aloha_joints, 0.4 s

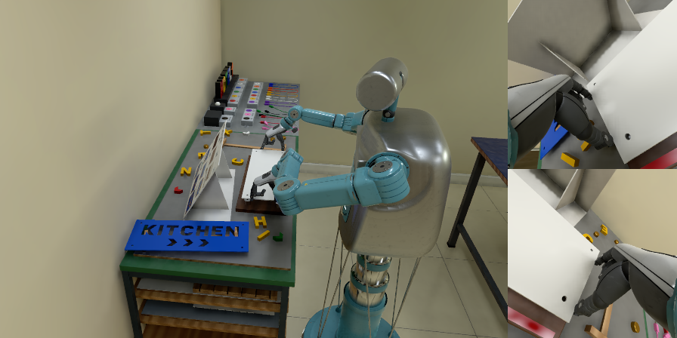R joints 19 58 -4 76 67 -57 -17, 491 -543 900, -1 0 -100, 100 8 -1, 63, tips 11 -4 124, 15 104 124, 6 44 74. L joints 68 -7 -91 81 27 -93 94, 454 -99 901, -1 2 -100, -99 -11 1, 58, tips 15 6 123, 15 -92 127, 7 -43 74. Torso joints 352. Base. Camera 226 1220 1820, 17 -85 -50, -98 -21 2
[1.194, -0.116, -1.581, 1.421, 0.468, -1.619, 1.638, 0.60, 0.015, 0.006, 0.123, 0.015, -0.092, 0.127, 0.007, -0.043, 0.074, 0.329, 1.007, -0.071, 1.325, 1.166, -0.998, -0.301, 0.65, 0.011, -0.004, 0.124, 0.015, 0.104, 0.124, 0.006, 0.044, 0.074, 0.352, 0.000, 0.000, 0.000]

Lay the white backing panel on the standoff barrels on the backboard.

[1.181, -0.127, -1.591, 1.407, 0.455, -1.594, 1.637, 0.45, 0.020, 0.004, 0.123, 0.019, -0.086, 0.128, 0.007, -0.044, 0.073, 0.319, 0.993, -0.076, 1.321, 1.167, -0.985, -0.302, 0.66, 0.020, -0.005, 0.124, 0.018, 0.109, 0.122, 0.006, 0.043, 0.074, 0.352, 0.000, 0.000, 0.000]
